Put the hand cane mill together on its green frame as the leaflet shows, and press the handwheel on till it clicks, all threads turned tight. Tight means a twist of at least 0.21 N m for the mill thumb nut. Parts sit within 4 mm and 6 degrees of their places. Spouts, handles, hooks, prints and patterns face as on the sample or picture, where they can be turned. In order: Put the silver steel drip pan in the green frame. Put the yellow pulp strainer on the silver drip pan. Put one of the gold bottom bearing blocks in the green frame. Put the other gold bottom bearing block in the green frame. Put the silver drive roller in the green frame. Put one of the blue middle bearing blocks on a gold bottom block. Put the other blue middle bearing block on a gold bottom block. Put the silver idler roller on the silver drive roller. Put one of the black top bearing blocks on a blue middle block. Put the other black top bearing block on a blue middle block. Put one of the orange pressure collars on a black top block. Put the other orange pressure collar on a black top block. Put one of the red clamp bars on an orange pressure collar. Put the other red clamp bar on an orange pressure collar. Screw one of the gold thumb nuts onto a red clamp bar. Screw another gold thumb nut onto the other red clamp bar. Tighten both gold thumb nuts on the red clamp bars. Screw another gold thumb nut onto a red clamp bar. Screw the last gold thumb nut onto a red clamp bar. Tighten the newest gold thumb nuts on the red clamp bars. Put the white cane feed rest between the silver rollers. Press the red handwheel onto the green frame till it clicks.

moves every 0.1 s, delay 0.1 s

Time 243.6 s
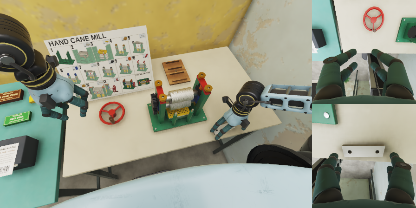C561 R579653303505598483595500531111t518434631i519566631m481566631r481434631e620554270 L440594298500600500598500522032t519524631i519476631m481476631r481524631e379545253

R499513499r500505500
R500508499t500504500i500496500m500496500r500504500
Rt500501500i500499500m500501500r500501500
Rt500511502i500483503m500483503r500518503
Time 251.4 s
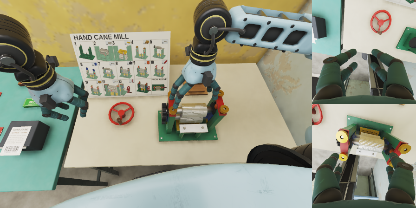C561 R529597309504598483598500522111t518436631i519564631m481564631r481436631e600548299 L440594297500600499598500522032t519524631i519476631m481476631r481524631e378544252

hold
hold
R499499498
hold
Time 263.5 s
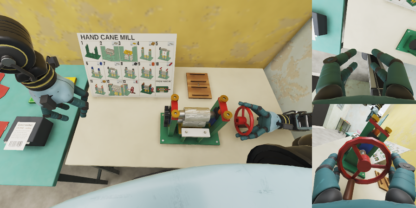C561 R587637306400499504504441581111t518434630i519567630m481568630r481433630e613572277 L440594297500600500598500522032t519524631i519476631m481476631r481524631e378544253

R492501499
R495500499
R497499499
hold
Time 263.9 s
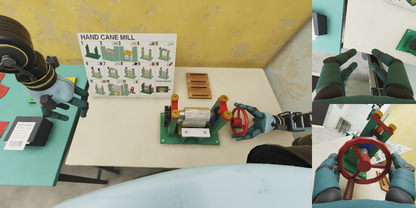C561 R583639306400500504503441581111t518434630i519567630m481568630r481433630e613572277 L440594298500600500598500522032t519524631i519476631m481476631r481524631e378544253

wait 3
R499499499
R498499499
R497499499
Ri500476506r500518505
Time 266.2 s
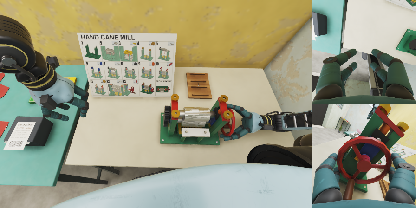C561 R571639306400500504503441581111t518434630i519567630m481568630r481433630e615569277 L440594298500600500598500522032t519524631i519476631m481476631r481524631e378544253

Rt500519505i500466506m500470506r500525506
R498500499t500536505i500441501m500445502r500551503
R497500499t500553501i500419488m500422490r500575492
Rt500553501m500422490r500576492
R494500500i500419487m500421489r500575491
R492500500m500422489
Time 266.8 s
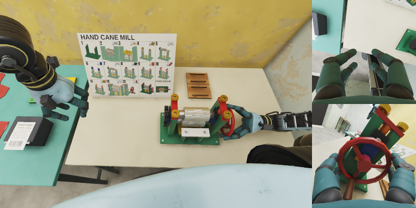C561 R571639306400500504504441581111t519436631i519566630m481566630r481435631e615569277 L440594298500600500598500522032t519524631i519476631m481476631r481524631e378544253

R488500500
R484500500
R482500500t500551499i500424489m500421489r500578488
R480500500
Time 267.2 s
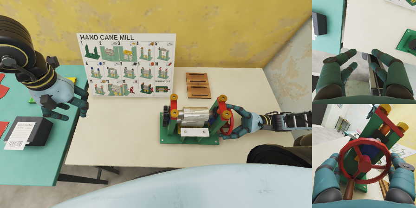C561 R569639307400500505504441580111t519438631i519565630m481567630r481435631e614568277 L440594298499600500598501522032t519524631i519476631m481476631r481524631e377544253

R479500500
R479500501
R479500501
hold
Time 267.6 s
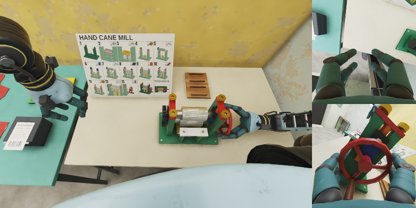C561 R567639307400500505504441580111t519439631i519566630m481568630r481437631e613567277 L439594298499600500598501522032t519524631i519476631m481476631r481524631e375544253

hold
R483500500
R488500500500499500500
R493500499501499500500
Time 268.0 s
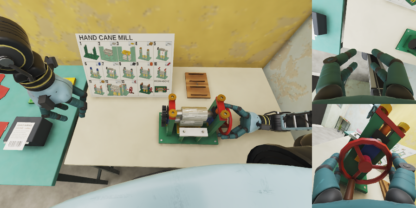C561 R567639306400500505504441580110t519439631i519566630m481568630r481437631e613567276 L439594298499600500598501522032t519524631i519476631m481476631r481524631e375544253

R497500498
R500500498501500500500
R501501498i500424490m500421490r500576488
R502501498
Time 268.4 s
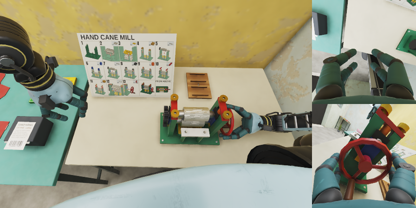C561 R570639306400500505504440580110t519440631i519566630m481568630r481437631e615568276 L440594298500600500598500522032t519524631i519476631m481476631r481524631e377544252

R502501499
R502501499t500548500i500425491m500421491r500574489
hold
Rt500546500i500427492m500423492r500573490
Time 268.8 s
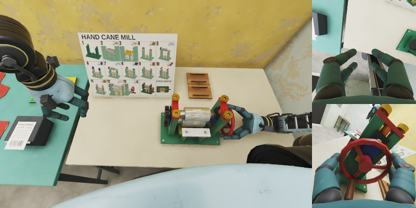C561 R572639306400499506505440580109t519441632i519566630m481568630r481437631e616568276 L441594298500600500598500522032t519524631i519476631m481476631r481524631e379544253

Rt500548499i500424490m500420490r500575488
hold
R502501499500498499500
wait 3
R502500499500499499500
R503500499
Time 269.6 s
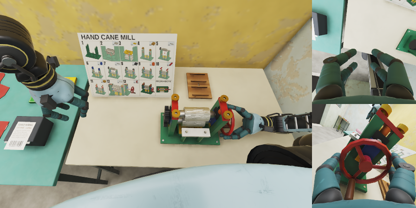C561 R571639306400499506505439579108t519441632i519566630m481568630r481438631e616568276 L440594298500600500598500522032t519524631i519476631m481476631r481524631e379544253

R503499499500499500500
R503499499500499500500
hold
Rt500546499i500426491m500421491r500574489
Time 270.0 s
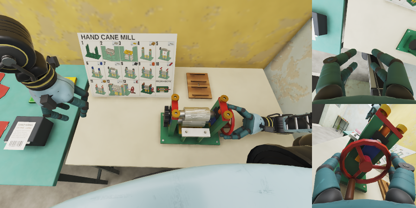C561 R572639305400498507507440579106t519442632i519565630m481568630r481438631e616568276 L440594298500600500598500522032t519524631i519476631m481476631r481524631e379544253

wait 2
R501499500
R500500500t500534502i500443500m500439501r500557498
Rt500511502i500481504m500480505r500519504
R501500499t500499500i500501500m500501500r500499500
Rt500497500i500503500m500503499r500497500
R503500499t500496500i500504499m500504498r500496499
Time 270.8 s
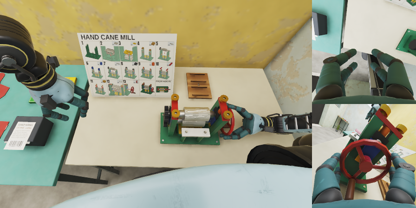C561 R571639305400498507506440579111t519440632i519567630m481570629r481436631e616569276 L440594298500600500598500522032t519524631i519476631m481476631r481524631e379544253

R507499499t500485494i500510494m500510494r500488494
R512499499500498499500t500485494i500510494m500508495
R522499499t500490495i500505497m500502498r500493496
R531499498m500498501
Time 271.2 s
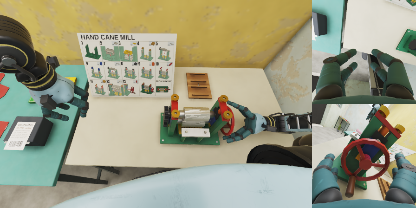C561 R574639305400499505505440580111t519425627i519576625m481578624r481426626e615568276 L440594298500600500598500522032t519524631i519476631m481476631r481524631e378544253

R537498498t500501500i500498501
R536496497t500501500
R526488497
R515479495
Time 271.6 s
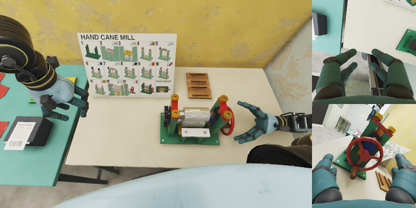C561 R586638305400500505504440580111t519425626i519575626m481575626r481425626e614571276 L440594298500600500598500522032t519524631i519476631m481476631r481524631e378544253

R509463489
R507450482
R507444477
R507445475e517452458
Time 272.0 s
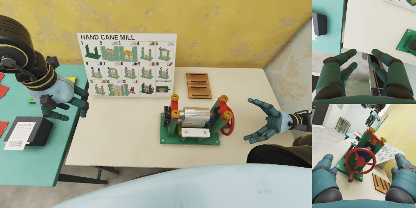C561 R589626301400500505504440580111t519425626i519575626m481575626r481425626e619562271 L440594298500600500598500522032t519524631i519476631m481476631r481524631e378544253

R506455479e511464463
R504468484e506477472
R502481491
hold
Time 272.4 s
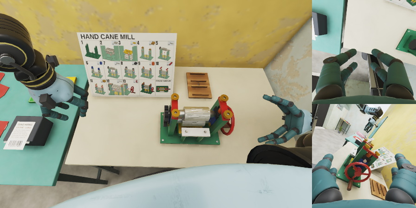C561 R591612296400500505504440580111t519425626i519575626m481575626r481425626e623548259 L440594298500600500598500522032t519524631i519476631m481476631r481524631e379544253

hold
hold
hold
hold
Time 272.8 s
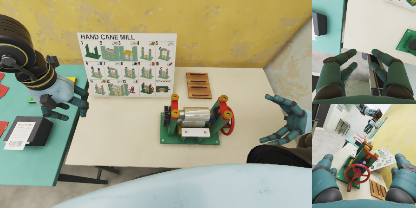C561 R592611295400500505504440580111t519425626i519575626m481575626r481425626e623547257 L440594298500600500598500522032t519524631i519476631m481476631r481524631e378544253

hold
hold
hold
hold
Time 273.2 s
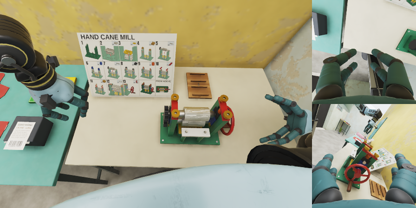C561 R592611295400500505504440580111t519425626i519575626m481575626r481425626e623547257 L440594298500600500598500522032t519524631i519476631m481476631r481524631e378544253

hold
hold
hold
hold
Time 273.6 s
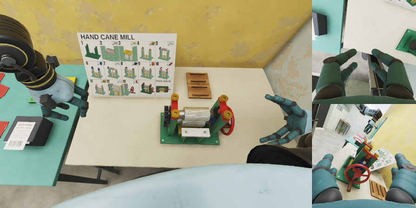C561 R592611295400500505504440580111t519425626i519575626m481575626r481425626e623547257 L440594298500600500598500522032t519524631i519476631m481476631r481524631e378544253

done
